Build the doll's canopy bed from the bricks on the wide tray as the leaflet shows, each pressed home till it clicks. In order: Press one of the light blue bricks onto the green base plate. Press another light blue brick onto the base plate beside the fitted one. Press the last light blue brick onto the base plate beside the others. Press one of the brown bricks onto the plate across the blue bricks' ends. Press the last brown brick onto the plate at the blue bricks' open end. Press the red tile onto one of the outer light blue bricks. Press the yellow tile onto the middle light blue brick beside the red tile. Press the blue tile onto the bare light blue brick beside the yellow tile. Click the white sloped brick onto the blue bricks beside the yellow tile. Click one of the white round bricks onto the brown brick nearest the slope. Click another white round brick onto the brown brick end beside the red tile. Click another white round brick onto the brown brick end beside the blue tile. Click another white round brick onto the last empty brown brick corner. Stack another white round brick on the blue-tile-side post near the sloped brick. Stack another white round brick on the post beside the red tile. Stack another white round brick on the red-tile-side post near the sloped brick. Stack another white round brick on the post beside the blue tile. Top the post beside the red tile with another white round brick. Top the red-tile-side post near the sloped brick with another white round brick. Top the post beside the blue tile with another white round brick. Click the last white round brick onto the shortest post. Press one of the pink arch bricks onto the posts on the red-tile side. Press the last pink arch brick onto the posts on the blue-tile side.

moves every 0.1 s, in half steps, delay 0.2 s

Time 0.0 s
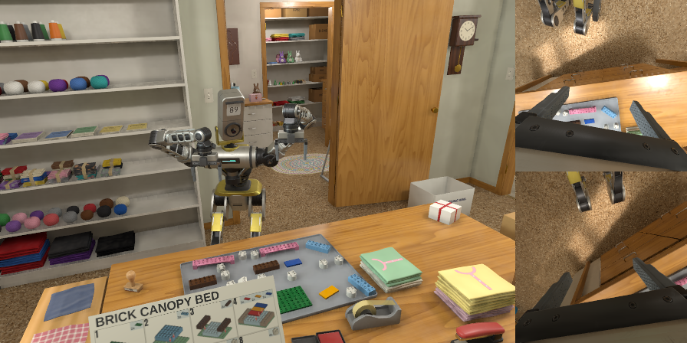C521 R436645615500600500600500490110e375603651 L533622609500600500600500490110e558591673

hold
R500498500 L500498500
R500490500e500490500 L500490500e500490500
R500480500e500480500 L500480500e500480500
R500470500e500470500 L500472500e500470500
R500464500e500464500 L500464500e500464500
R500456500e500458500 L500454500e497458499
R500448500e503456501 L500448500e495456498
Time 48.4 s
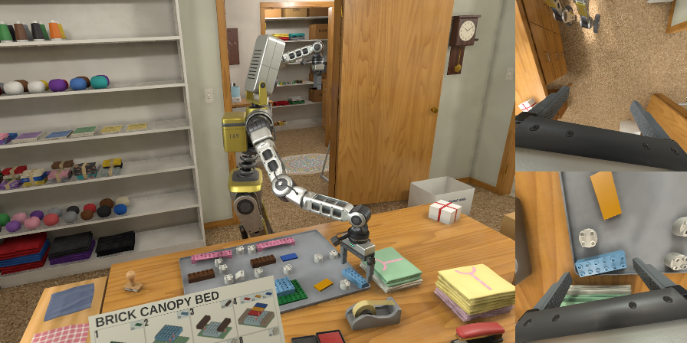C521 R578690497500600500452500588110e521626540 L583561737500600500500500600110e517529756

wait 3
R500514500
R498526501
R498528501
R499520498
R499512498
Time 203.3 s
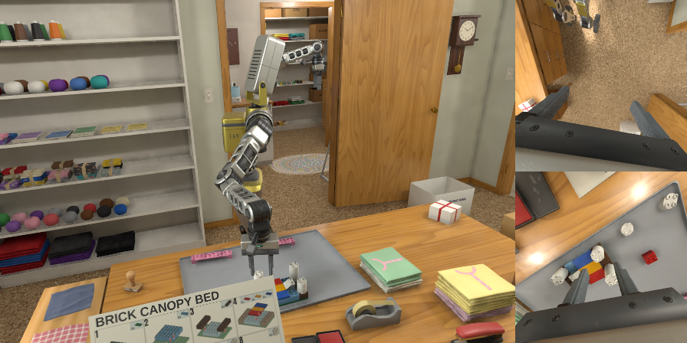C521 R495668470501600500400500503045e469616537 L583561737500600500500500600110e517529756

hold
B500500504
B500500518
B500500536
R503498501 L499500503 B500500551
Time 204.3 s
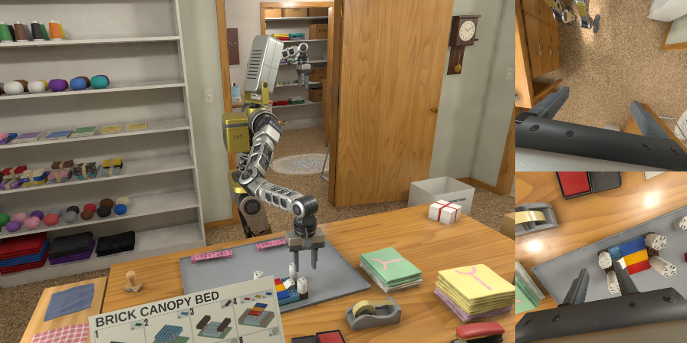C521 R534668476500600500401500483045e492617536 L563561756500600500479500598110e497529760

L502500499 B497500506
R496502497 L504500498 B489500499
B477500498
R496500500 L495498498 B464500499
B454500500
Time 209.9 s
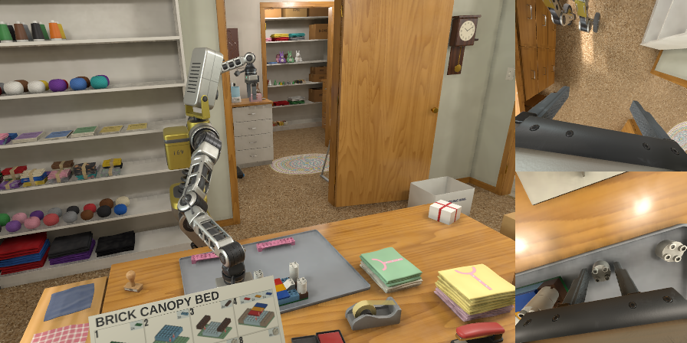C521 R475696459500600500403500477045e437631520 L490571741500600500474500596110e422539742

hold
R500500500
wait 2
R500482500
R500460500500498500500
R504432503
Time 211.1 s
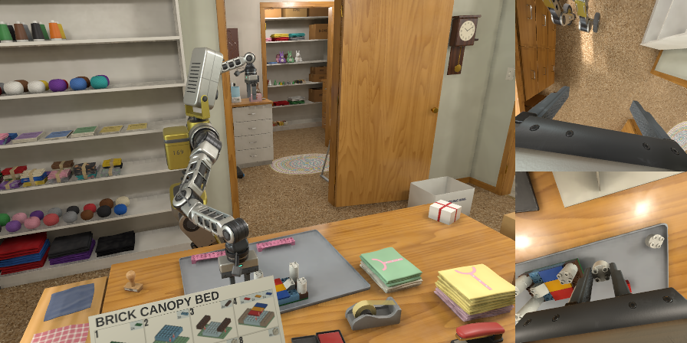C521 R481676462500600499403500474031e434626518 L490571741500600500474500596110e422539742

R563494526502498499500
R535508516
R514510506
hold
hold
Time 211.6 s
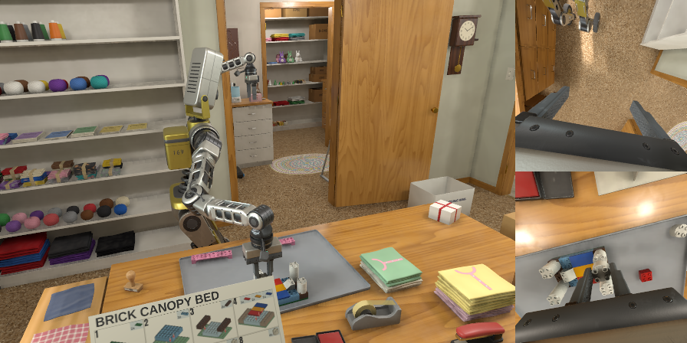C521 R497672468500600500404500471031e443623516 L490571741500600500474500596110e422539742

hold
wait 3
R500512500500498500500
R499524498
R501530497
R502528499
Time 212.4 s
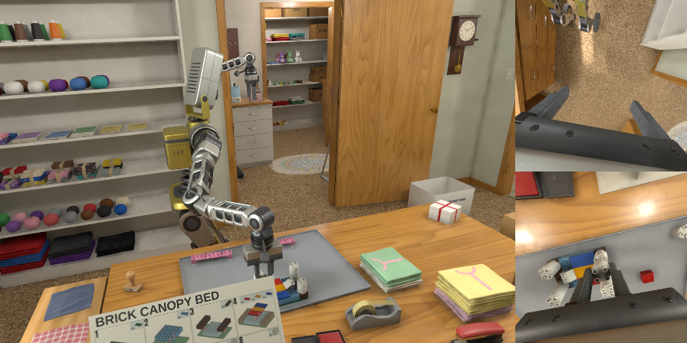C521 R497674469500600500404500471031e443624516 L490571741500600500474500596110e422539742

R500516500
hold
R500500500
hold
hold
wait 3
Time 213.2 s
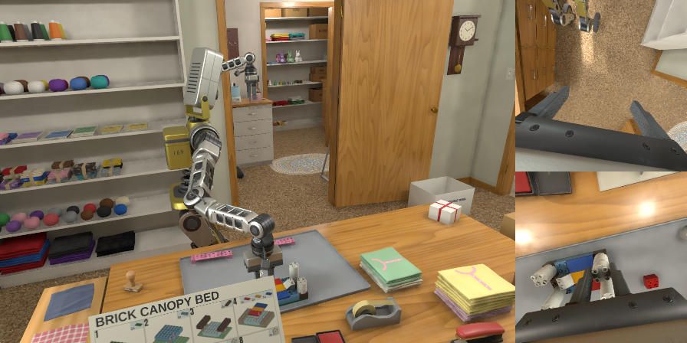C521 R498679468500600500404500471031e444625516 L490571741500600500474500596110e422539742

R502498499
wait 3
R498502501
hold
R498500501
hold
hold
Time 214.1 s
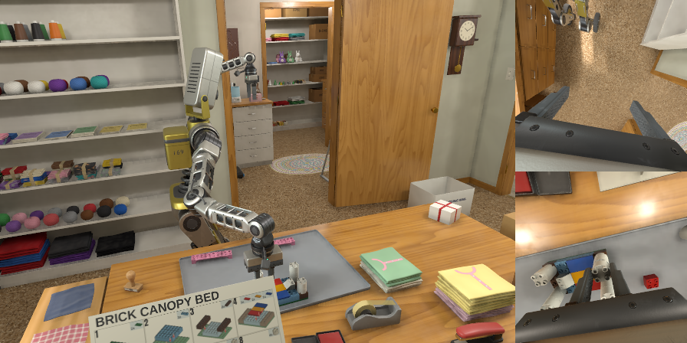C521 R498679468500600500404500471031e444625516 L490571741500600500474500596110e422539742

R500504500
R500510500
R500516500
R500520500
R500520500
hold
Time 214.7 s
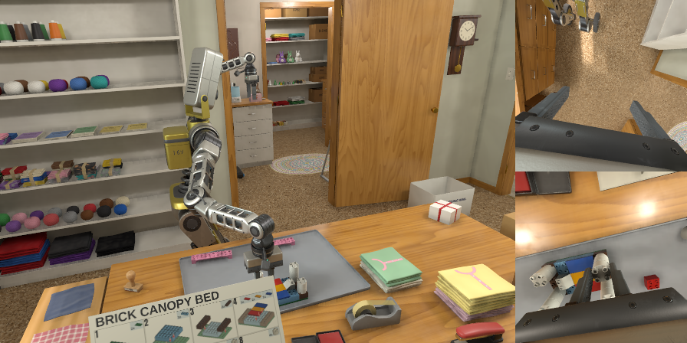C521 R498680468500600500404500471031e444625516 L490571742500600500474500596110e422539742

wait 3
R500508500
R500500500
hold
R500500500500500500511
hold
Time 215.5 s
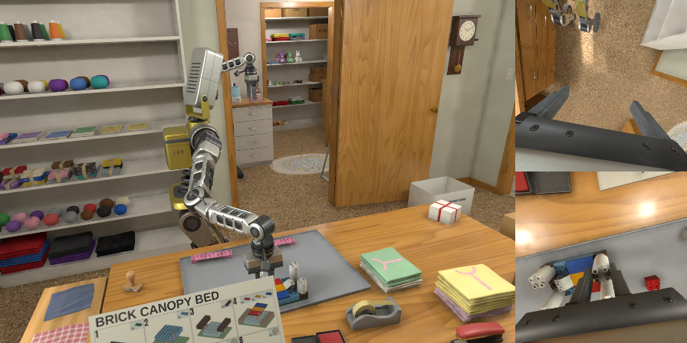C521 R498681468500600500404500471031e444625517 L490571741500600500473500596110e422539742

hold
hold
R500496500
R500484500
R495470498
R472460490500508500500e483500502
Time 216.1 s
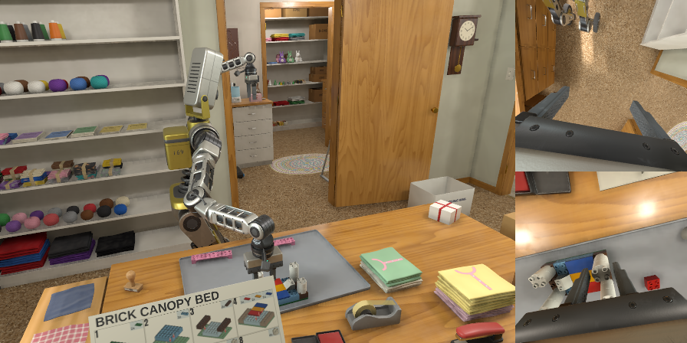C521 R497680468500600500404500471042e444625516 L490571741500600500474500596110e422539742

R445464481500518500500
R421488473500524500500
R408512466500526500500
R405526464500526500500
R407532465501524502503
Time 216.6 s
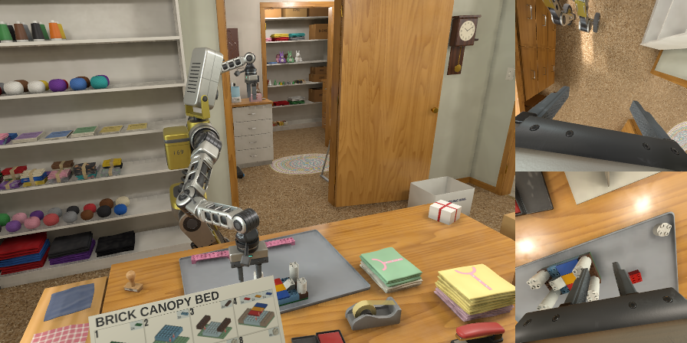C521 R484673464500600500401500484042e438625517 L490571741500600500474500596110e422539742

R408536466501524502500
R411536467498524501500
R415538470498524501500
R424540472500522500500
R450536481500516500500
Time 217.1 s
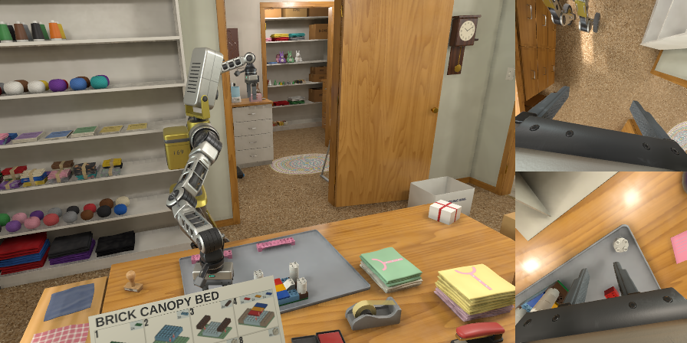C521 R461681455500600500400500505045e428626519 L490571741500600500474500596110e422539742

R475528491
R491516496498502501500
hold
hold
hold
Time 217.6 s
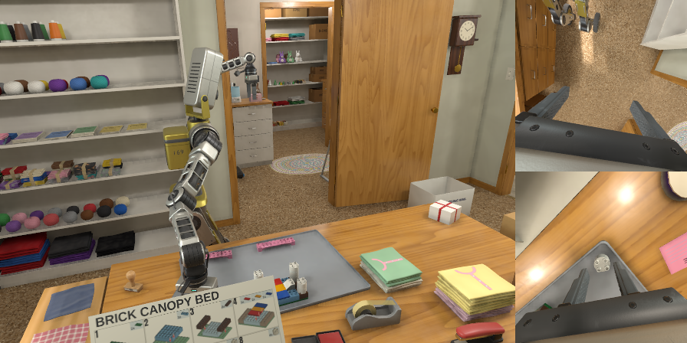C521 R449689451500600500402500517045e428626519 L490571741500600500474500596110e422539742

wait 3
R497514499
R495526498
R496528497
R499522498
R500512500
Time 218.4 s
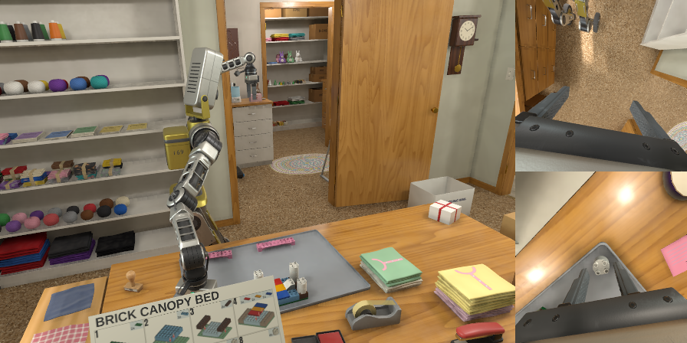C521 R448692451500600500402500518045e429627519 L490571741500600500474500596110e422539742

hold
hold
R500500500500500500477
hold
hold
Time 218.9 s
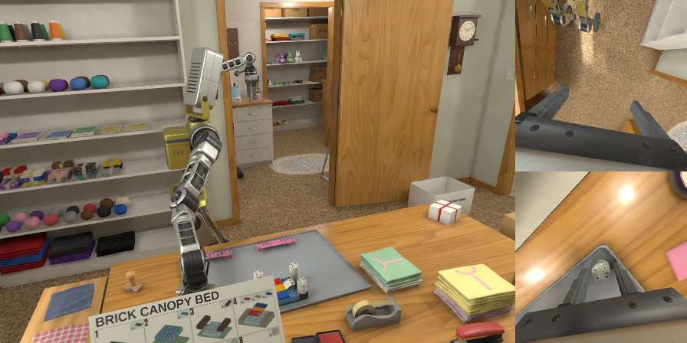C521 R448695450500600500402500517045e431627519 L490571741500600500474500596110e422539742

hold
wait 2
R502484499e498502501
R505468502500498500500
R525452509500492500500
R550442519500488500500
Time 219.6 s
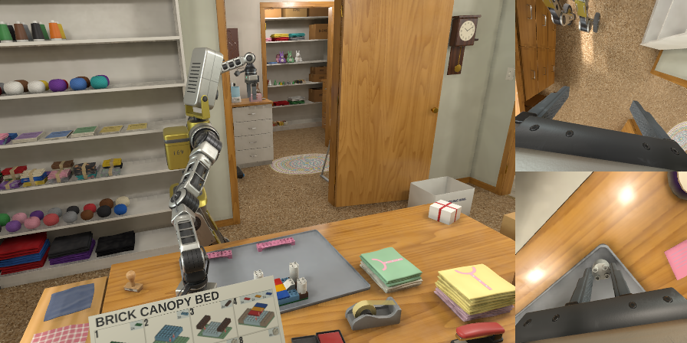C521 R449693450500600500401500517030e430627519 L490571741500600500474500596110e422539742

R572444526501486502500
R583452529503484501500
R588456531502484499500e526500493
R588456531500484500500e530500493
R588456531500484500500
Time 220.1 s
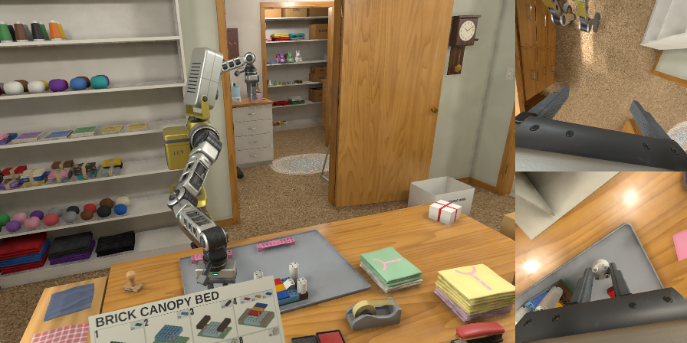C521 R466679456500600500400500505030e429626519 L490571741500600500474500596110e422539742

R591460532502486499500
R592474534502486499500
R593488533500484500500
R596494534499484498500
R598496533499484498500
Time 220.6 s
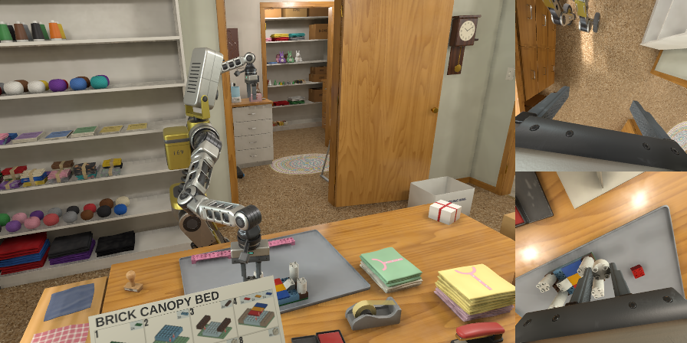C521 R490669465499600500400499490030e439624516 L490571741500600500474500596110e422539742

R599498534502484499500
R596498534502486499500
R588500531502486499500e564474501
R580504528499488498500e560474503
R558510520499492498500e545480504
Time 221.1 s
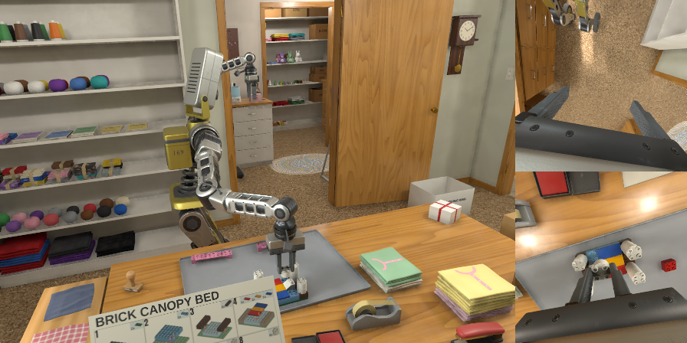C521 R517669474499600500403499476030e456618514 L490571741500600500474500596110e422539742

R531516508
R515516503502498499500
R505508502500498500500
hold
hold
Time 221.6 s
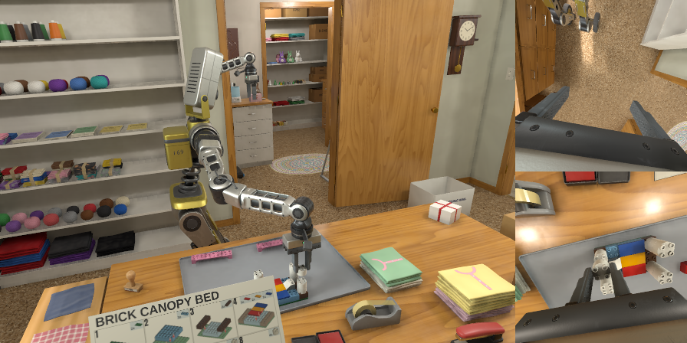C521 R528672478500600500404500470030e466613515 L490571741500600500474500596110e422539742

hold
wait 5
R498502501
hold
R500500500
hold
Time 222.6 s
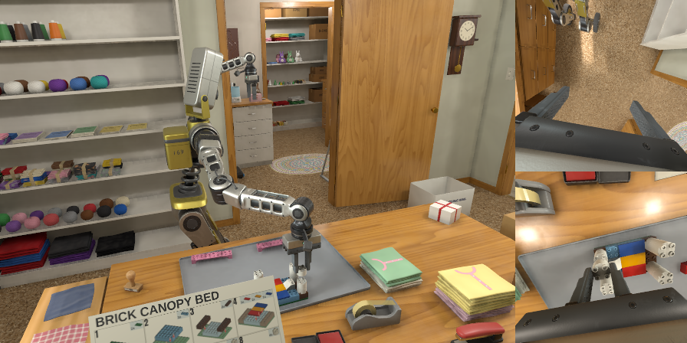C521 R528672478500600500405500470030e466614515 L490571741500600500474500596110e422539742

hold
R500510500
R500520500
R500528500
R500528500
R502522499
R500516500
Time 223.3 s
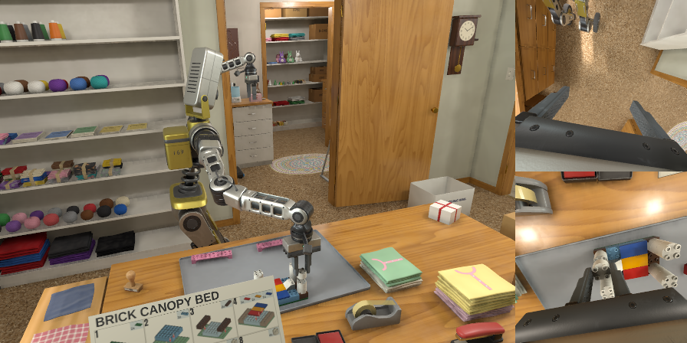C521 R528676478500600500405500470030e467615516 L490571741500600500474500596110e422539742

R500516500
R498520501
R498522501
hold
hold
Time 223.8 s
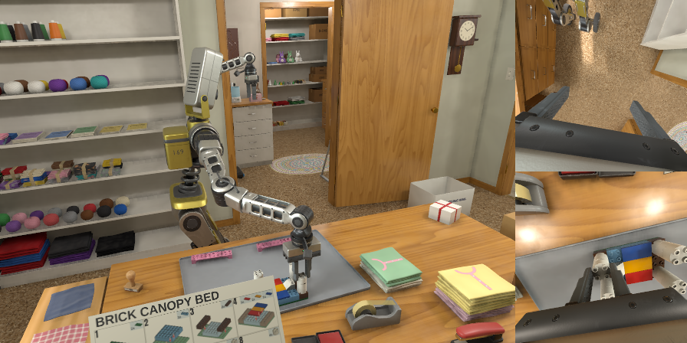C521 R528680478500600499405500470030e468617517 L490571742500600500474500596110e422539742

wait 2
R498508501
R498502501
R500500500
R500500500500500500511
hold
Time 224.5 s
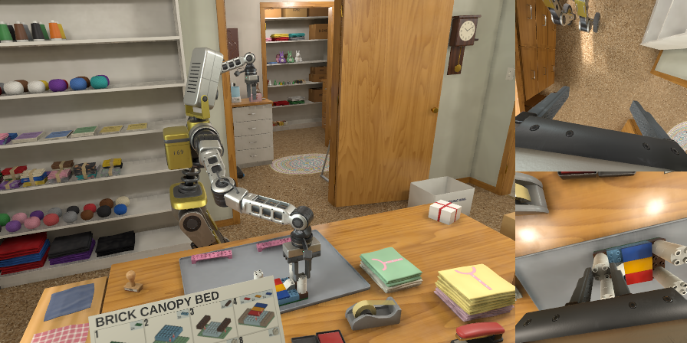C521 R528680478500600500405500470030e467616516 L490571741500600500473500596110e422539742

hold
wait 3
R498484501
R499468507500494500500
R494464532500478500500e471504492
R487470558501462502500e455522496
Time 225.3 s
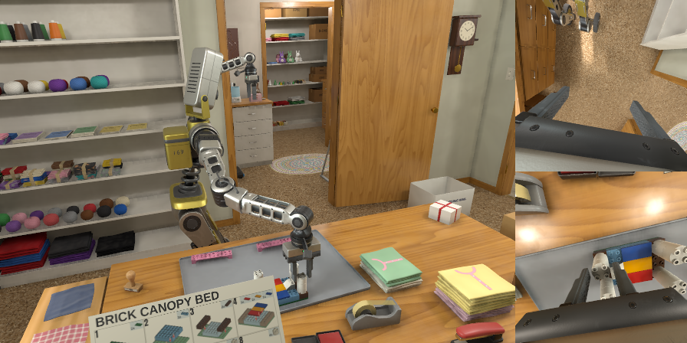C521 R528678478500600500405500470041e467616516 L490571741500600500474500596110e422539742

R481484580501452502500
R479496594500446500500
R476506602500444500500
R477512604502442499503
R477518604503442501500
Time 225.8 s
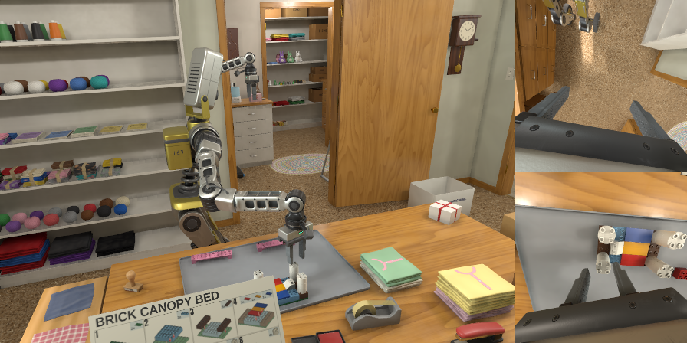C521 R525672492500600499418500443041e455621515 L490571741500600500473500596110e422539742

R478524601501444502500
R478528601501444502500
R479530603503442501500
R477530604503442501500
R478530601502444499500
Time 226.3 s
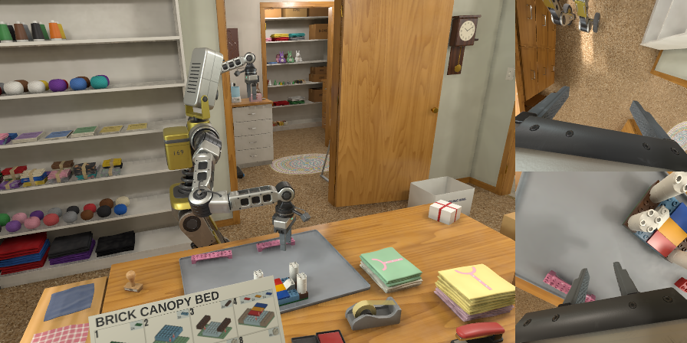C521 R519676520500600499459499409044e447625516 L490571741500600500474500596110e422539742

R480532596502446499500
R482534591501448502500
R486532568501460502500
R492528538502478499500
R498520517
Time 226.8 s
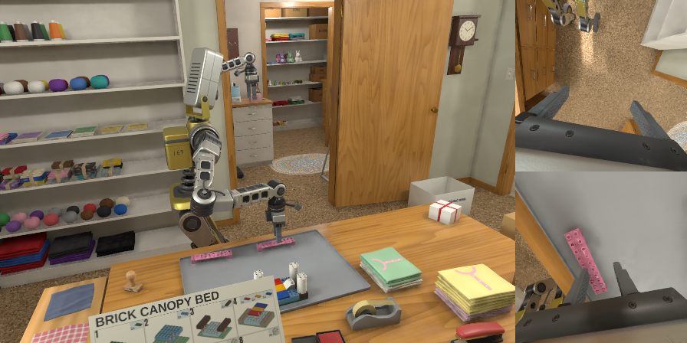C521 R512685549500600499516499401044e449625516 L490571741500600500474500596110e422539742

hold
hold
hold
hold
hold
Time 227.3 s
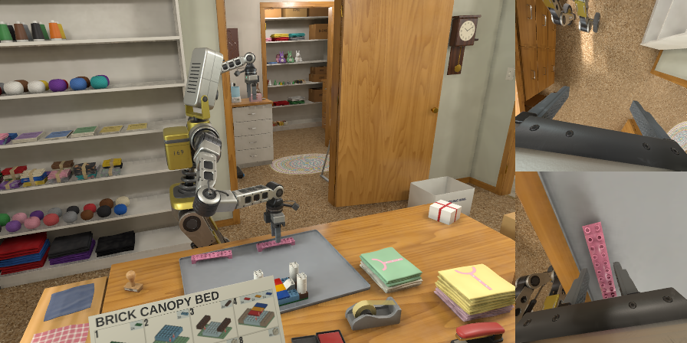C521 R511689555500600500526500403044e451625516 L490571741500600500474500596110e422539742

hold
R499516498
R498532496
R499536498
R499528498500498500500
R497516499
hold
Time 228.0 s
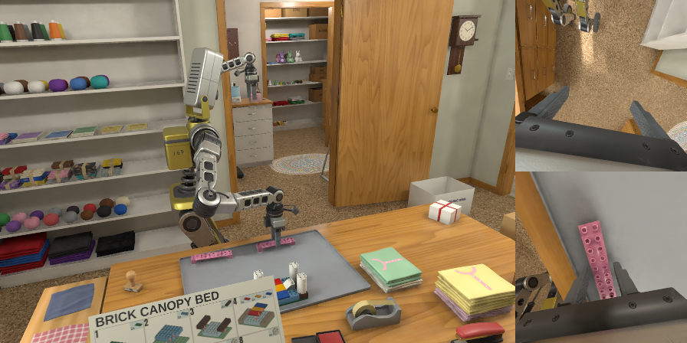C521 R511695554500600500525500403044e451627517 L490571741500600500474500596110e422539742

R500500500
R500500500500500500478
R500500500
hold
hold
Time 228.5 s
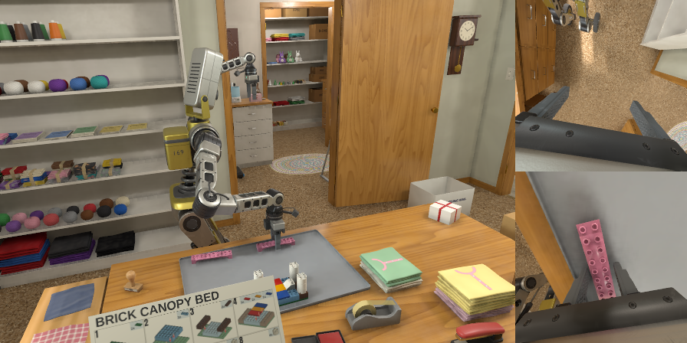C521 R511697554500600500526500403041e450627517 L490571741500600500474500596110e422539742

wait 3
R502482499
R501464493
R497450468e479480490
R496440441e464482492
R494444420
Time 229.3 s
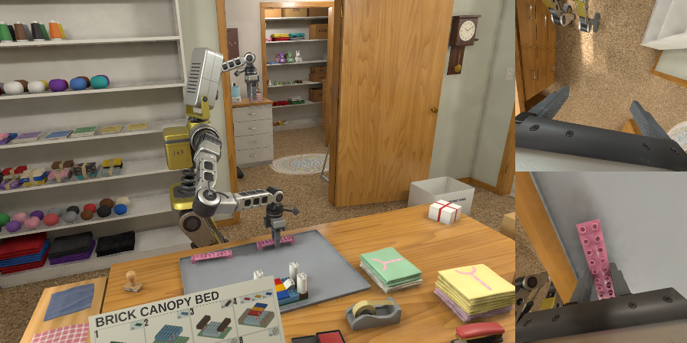C521 R511693554500600500526500403031e450625517 L490571741500600500474500596110e422539742

R495452408498498501500
R497454403
R496454401500498500500
R496456401500498500500
R496460401
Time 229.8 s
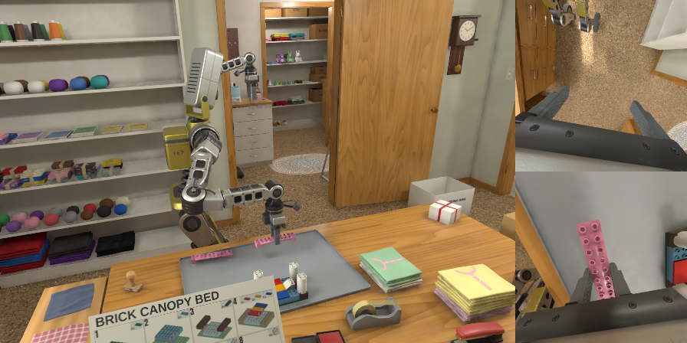C521 R510678532500600500527500404031e440622515 L490571741500600500474500596110e422539742

R495468399498498501500
R496476396
R497482398
R497488407498498501500
R497500434
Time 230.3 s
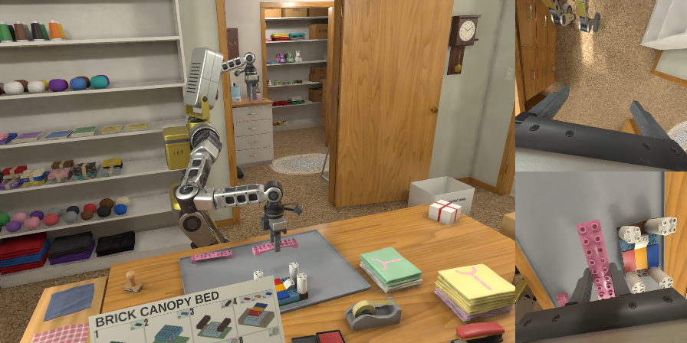C521 R508669504500600501529501404031e437620515 L490571741500600500474500596110e422539742

R500510462
R500510482
R500504496499500498500
R500502500
hold
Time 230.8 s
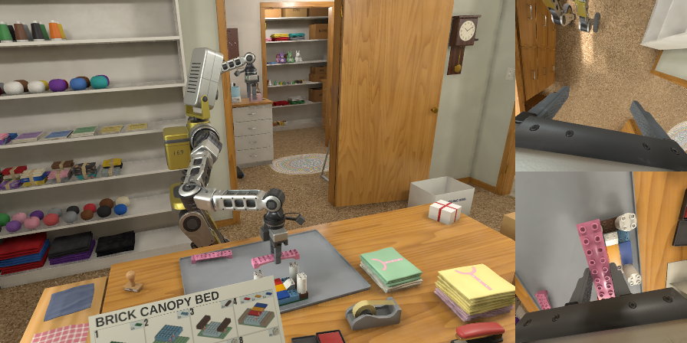C521 R508668489500600500529500404031e440618514 L490571741500600500474500596110e422539742

hold
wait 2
R502510499
R502522499500498500500
R502528499
R500526500
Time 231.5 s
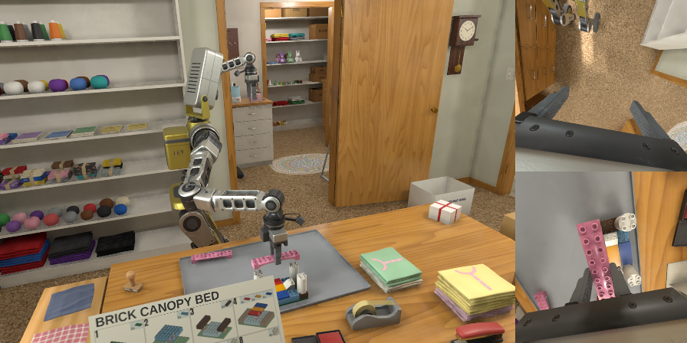C521 R508670488500600500529500404031e440618514 L490571741500600500474500596110e422539742

R500514500
R500504500
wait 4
R502498499
hold
hold
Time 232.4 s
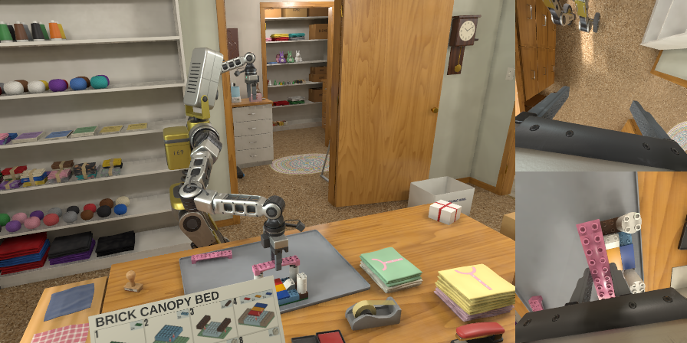C521 R508675488500600500530500405031e441619514 L490571741500600500474500596110e422539742

hold
hold
R498500501
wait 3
R500506500
R500510500
R500516500
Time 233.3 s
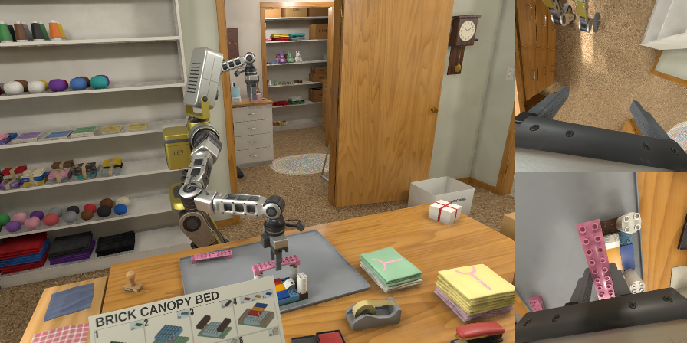C521 R508674488500600500530500405031e441619514 L490571741500600500474500596110e422539742

R500520500
hold
R500514500
hold
hold
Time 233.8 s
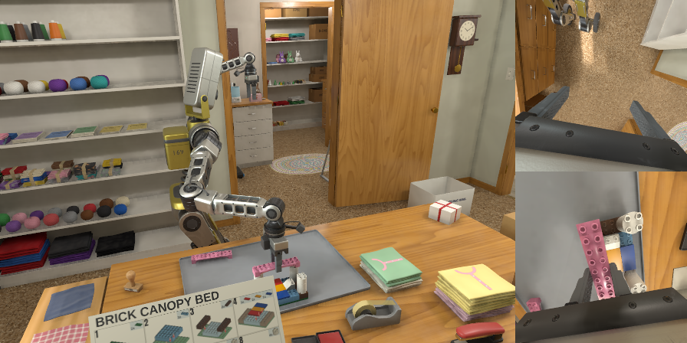C521 R508676488500600500530500405031e441619514 L490571742500600500474500596110e422539742

hold
R500506500
R500500500
R500498500
R500498500501500502510
hold
R500500500500500500500
R500500500
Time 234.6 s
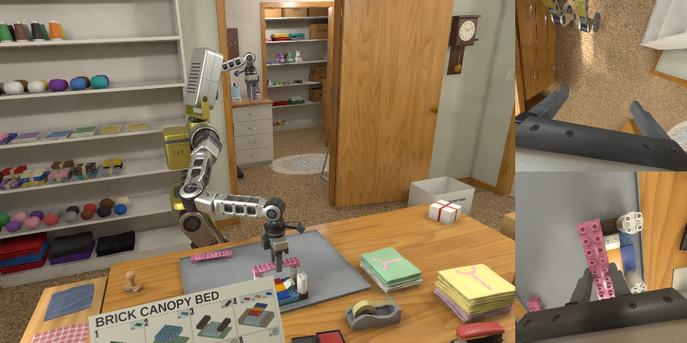C521 R508676488500600500530500405034e441619514 L490571741500600500473500596110e422539742

R498498501
R498488501
R500476500
R502472499
R497474499
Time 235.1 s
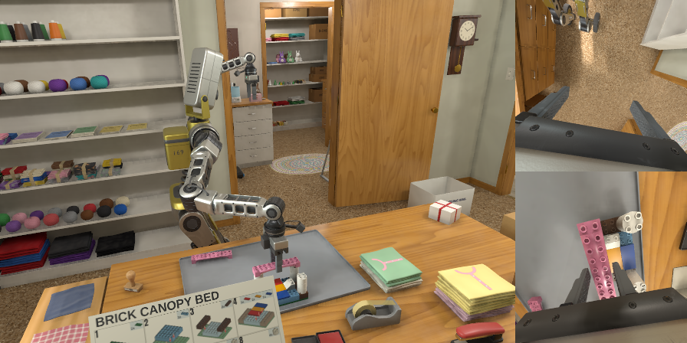C521 R508675488500600500530500405041e441619514 L490571741500600500474500596110e422539742

R484484495
R468496490
R451502485
R443500482e457516513
R449500484e466526517
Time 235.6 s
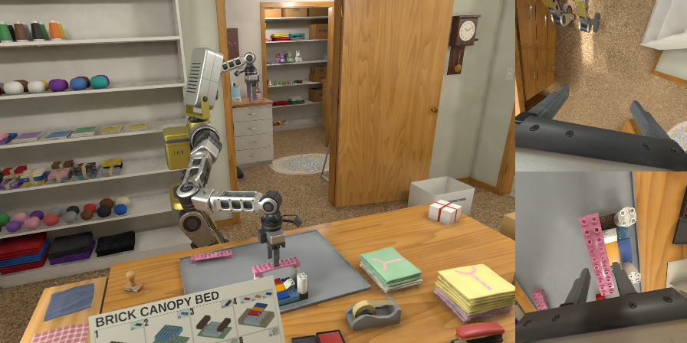C521 R504670487500600500530500405041e438619514 L490571741500600500474500596110e422539742

R462500488e478520514
R479502495
hold
hold
R502500499500500500471
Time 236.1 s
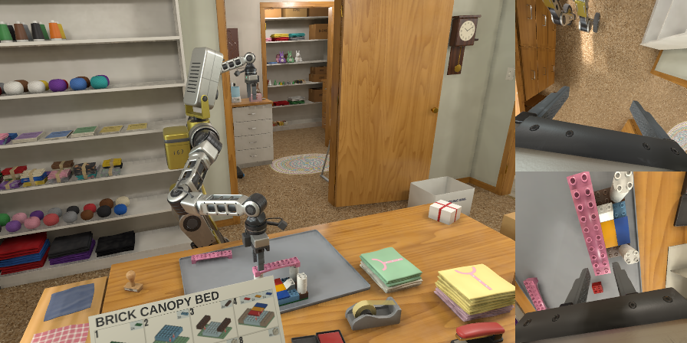C521 R493670484500600500530500405041e430623517 L490571741500600500474500596110e422539742

hold
hold
hold
hold
R500506500
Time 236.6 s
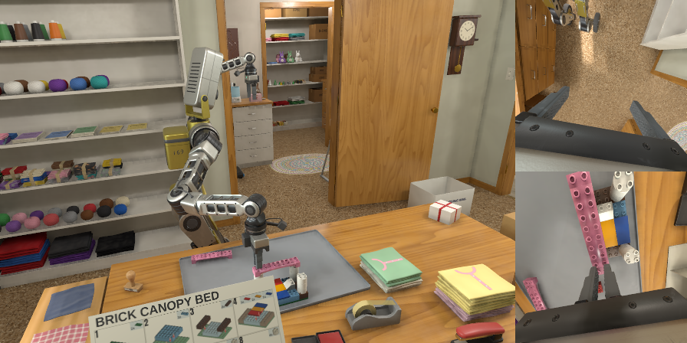C521 R493670484500600500530500405012e430623517 L490571741500600500474500596110e422539742

R500512500
R500522500
R500528500
R498532501
R498538501
R497540499
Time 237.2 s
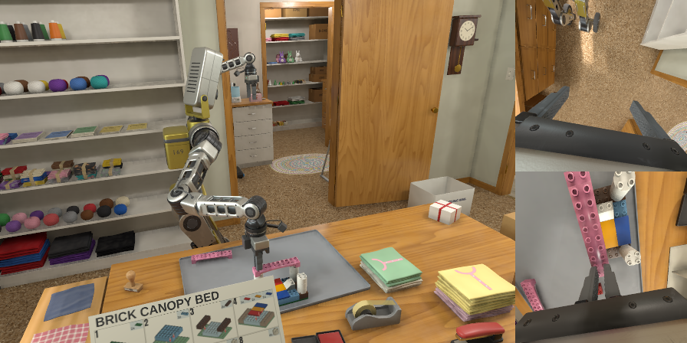C521 R493672484500600500530500405012e430623518 L490571742500600500474500596110e422539742

hold
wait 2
R498516501
R498498501
R500494500
R500494500
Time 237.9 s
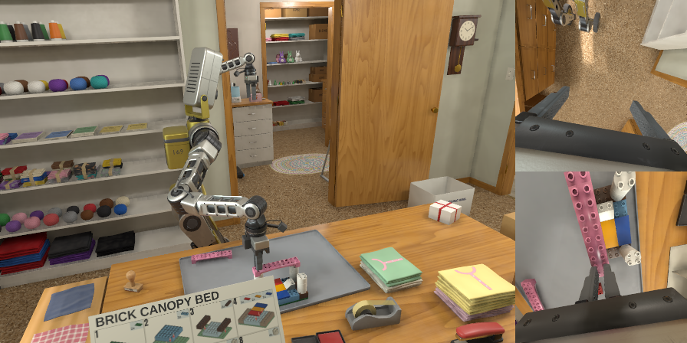C521 R493672484500600500530500405011e430623517 L490571742500600500473500596110e422539742

hold
hold
hold
hold
R494486505
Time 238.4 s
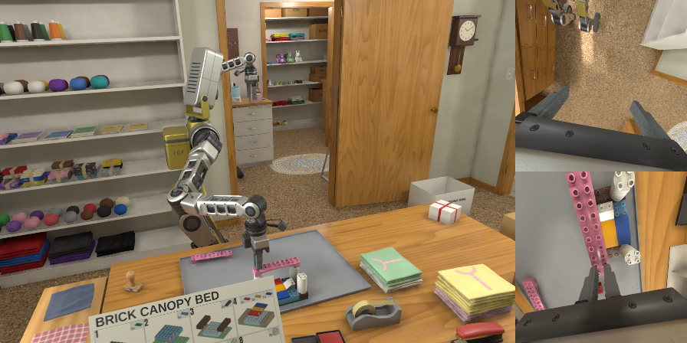C521 R493671484500600500530500405012e430623517 L490571741500600500474500596110e422539742

R486474516500502500503
R465482541500504500500
R444500565500504500504
R432514578500506500500
R430524579501506502506
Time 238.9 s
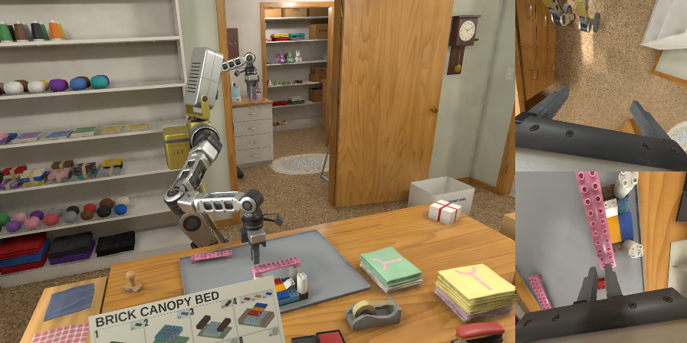C521 R491667486500600500529500404015e425624519 L490571741500600500474500596110e422539742

R432532578501506502500e428528560
R432534578502506499505
R432534578502506499500
R432534578501506502506e433512580
R432534578501504502500e443526599
